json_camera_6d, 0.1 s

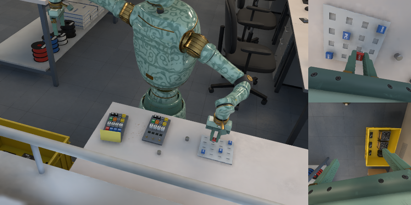R -525 -413 1608, -7 76 65, -5 64 -76, 110. L 292 176 1405, -8 76 64, -96 -24 15, 17. Base. Camera 1817, 7 -76 -65
{"right": {"position": [-0.525, -0.413, 1.608], "rotation": [0.996, 0.084, 0.006, -0.050, 0.644, -0.763], "gripper": 0.110}, "left": {"position": [0.292, 0.176, 1.405], "rotation": [-0.270, 0.604, -0.750, -0.959, -0.237, 0.155], "gripper": 0.017}, "base": [0.000, 0.000, 0.000]}

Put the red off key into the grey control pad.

{"right": {"position": [-0.525, -0.413, 1.608], "rotation": [0.996, 0.084, 0.005, -0.050, 0.644, -0.763], "gripper": 0.110}, "left": {"position": [0.261, 0.163, 1.403], "rotation": [-0.117, 0.641, -0.759, -0.989, -0.142, 0.033], "gripper": 0.000}, "base": [0.000, 0.000, 0.000]}
